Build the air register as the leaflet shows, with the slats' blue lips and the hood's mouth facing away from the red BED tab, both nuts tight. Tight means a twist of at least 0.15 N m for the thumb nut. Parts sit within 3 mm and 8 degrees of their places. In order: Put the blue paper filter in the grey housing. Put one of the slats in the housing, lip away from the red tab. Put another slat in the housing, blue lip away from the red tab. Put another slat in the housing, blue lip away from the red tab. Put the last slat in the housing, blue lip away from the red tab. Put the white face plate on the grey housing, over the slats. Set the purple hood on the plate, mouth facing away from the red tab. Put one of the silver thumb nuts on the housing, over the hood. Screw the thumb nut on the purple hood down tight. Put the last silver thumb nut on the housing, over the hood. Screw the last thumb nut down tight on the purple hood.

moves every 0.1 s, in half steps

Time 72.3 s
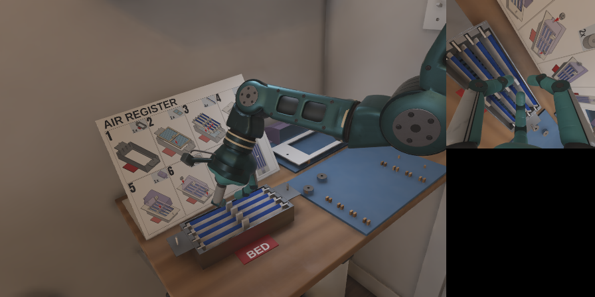C529 R491604394481592534553480583032t500475652i521512652m479512652e562544348

R493494514t500484500i514508500m486508500
Rt500483500i516509500m484509500
Rt500482500i517510500m483510500
R500500498t500482500i517510500m484509500
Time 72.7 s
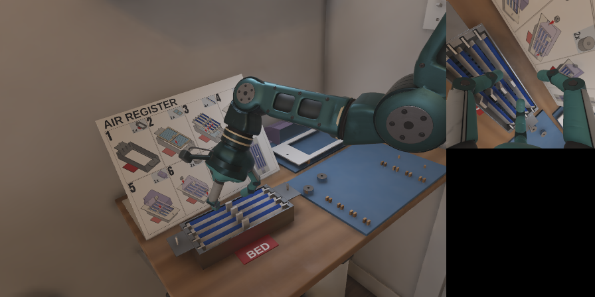C529 R490604396481592534553480583069t500457653i536521652m463521653e561544349

Rt500482500i517510500m484509500
Rt500482500i516509500m484509500
Rt500487500i512507500m487508500
hold
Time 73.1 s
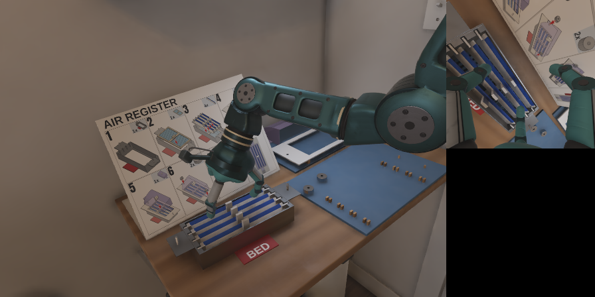C529 R490604395481592534553480583112t500435653i556532653m445532653e561544349

Rt500496500i504503500
Rt500490498i509505498m491505498
Rt500477494i521512494m479512494
Rt500468488i530517488m470517488
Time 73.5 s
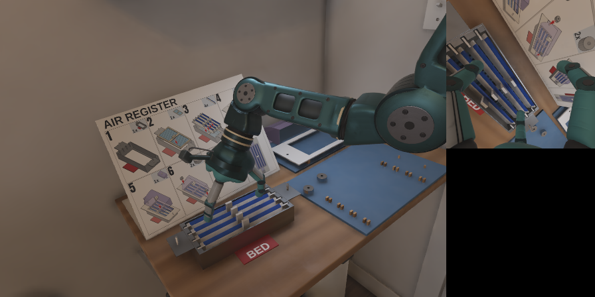C529 R490604395481592534553480583148t500417649i571541650m429541650e561544349

Rt500471486i528516486m472516486
Rt500481488
hold
Rt500497496
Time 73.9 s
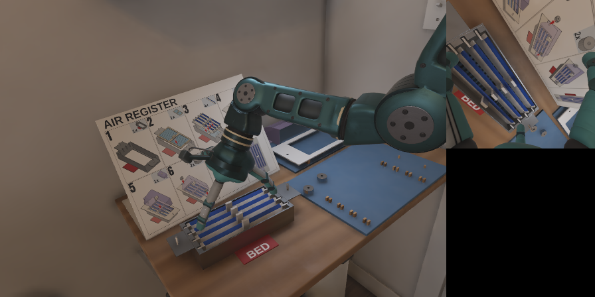C529 R490604396481592534553480583148t500392636i593554638m406554638e561544349

Rt500499498i502501499
R500498502502498500500t500508507i496498502m504498502
R498492506508490502500t500512510i491495507m509495506
R498486508516480507500i489494508m511494508
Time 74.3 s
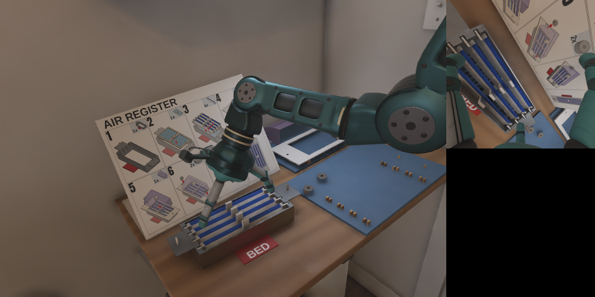C529 R489603396478590537549478584148t500401644i589551642m411551641e561544349

R497474514527466511500t500511508i490494508m510494508
R495464520537454514500t500509506i492495506m509495507
R495458522547446514500t500509506i490494507m511494508
R497454524553440513500t500508504i494497504m506497504
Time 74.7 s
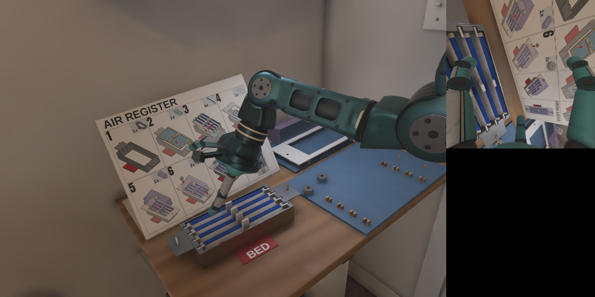C529 R488594401454574549520455587148t500413651i578545650m423545650e567546345

R501454522558440509500t500501500i494497503m506497503
R503458518560440505500t500501500i496497502m504498502
R505464516560440499500m503498501
R505470514560440495500t500502501
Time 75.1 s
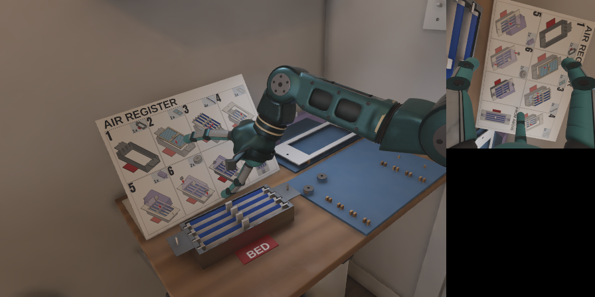C529 R488585405429550550486421560148t500415652i573542652m428542652e573547341

R508480510561442491500t500503501i496498502m505497502
R510488506559444485500t500501500i499500500m499500500
R512494505555450483500t500501500m499500500
R510496504545458484500
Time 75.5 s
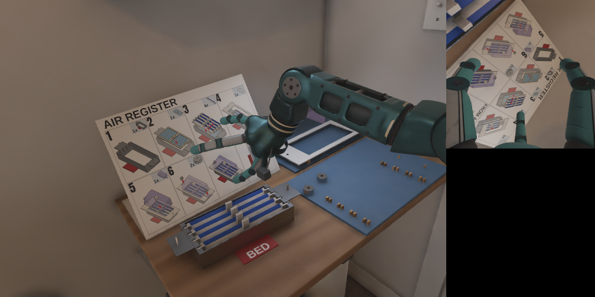C529 R490582406416540537462408512148t500417652i571541653m428541653e576547339

R506500502531470487500
R504500502520480491500
hold
hold
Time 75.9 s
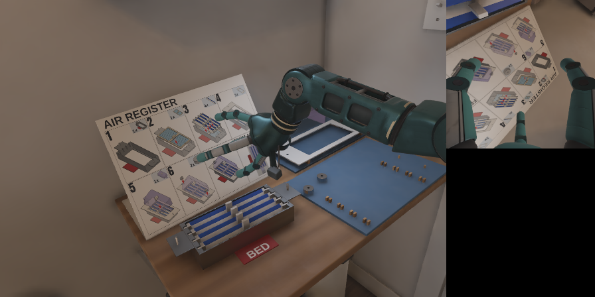C529 R491582407414540531457410496148t500417652i572542652m428542653e576547339

R500500498500500500500
B506500500
B519500500
R498502504 B532500500
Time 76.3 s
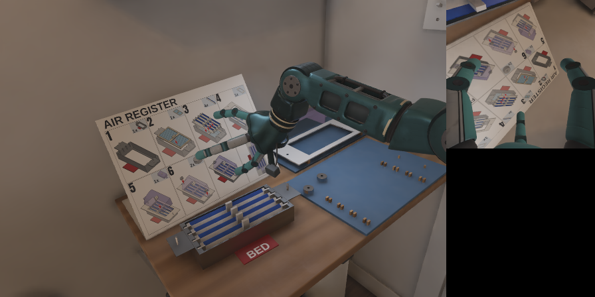C529 R489581410414540531457410495148t500417652i572542652m428542653e575547342

B537500499
B530500499
B515500500
hold
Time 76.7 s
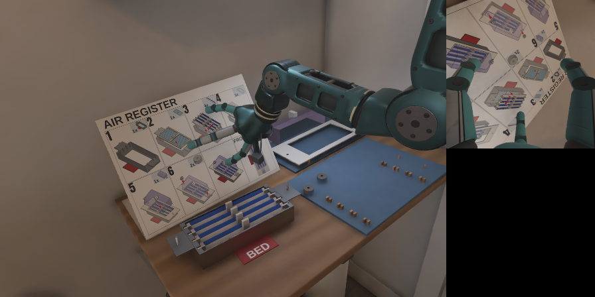C529 R484583424414541531456410497148t500417652i572542652m428542653e570547353

hold
hold
hold
hold
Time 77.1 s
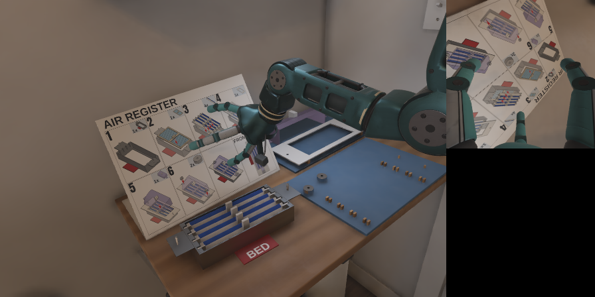C529 R485582420414540531457410495148t500417652i572542652m428542653e571547353

hold
hold
hold
hold
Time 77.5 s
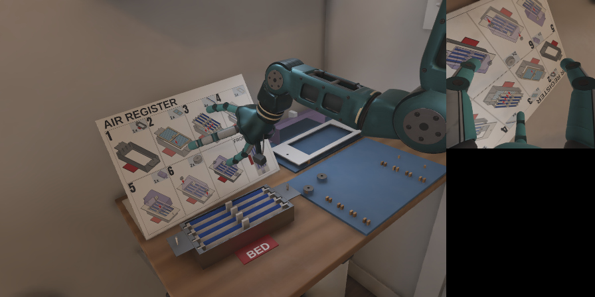C529 R485582421414540531457410496148t500417652i572542652m428542653e571547353

R512504499504494496500t500498500i502501500m498501499
R524512505506486490500t500495498i504502498m496502498
R544520510511478480500
R563526513515468475500
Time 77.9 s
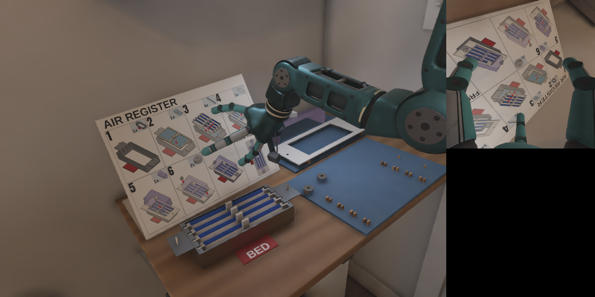C529 R490585421414545525451414487148t500413651i575543651m425543651e572548352

R579528516517460469500
R587530520518454465500
R589532528518452461500
R588530536518450461500
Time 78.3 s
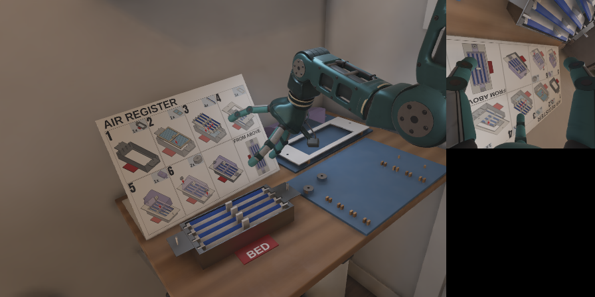C529 R511592426426567502440435454148t500412650i576544650m425544651e572547356

R584526546520448461500
R580522554522446463500
R575516558524444461500
R571512559526442461500
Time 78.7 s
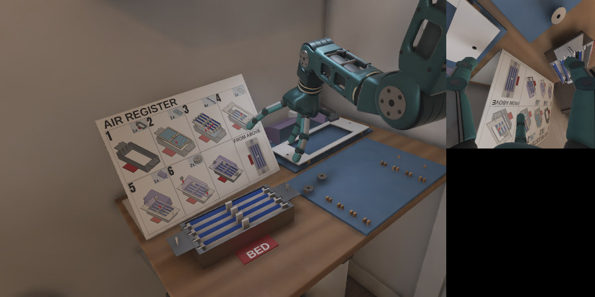C529 R529597438450586489451461422148t500412650i576544650m424544651e570545366

R567510561528440461500
R563508561528440459500
R561510561528440457500
R555516559526442459500
